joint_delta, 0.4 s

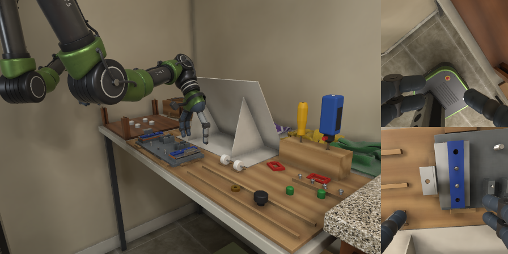R joints -24 16 81 -40 -111 -77, 521 -94 95, -1 -2 -100, -2 100 -2, 92, tips 0 -55 146, 12 53 146, -12 54 147. L joints 52 -8 121 43 -110 103, 326 423 159, 0 0 -100, 75 -66 0, 40, tips 0 29 129, 12 -28 131, -12 -28 131. Torso joints 739. Base. Camera 44 -775 366, 54 80 -28, 82 -57 -5

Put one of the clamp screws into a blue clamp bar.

R574480530485556419464t500519500i500480500m500481500 L500500500500500500499t500500500i500500500m500500500 B500500500
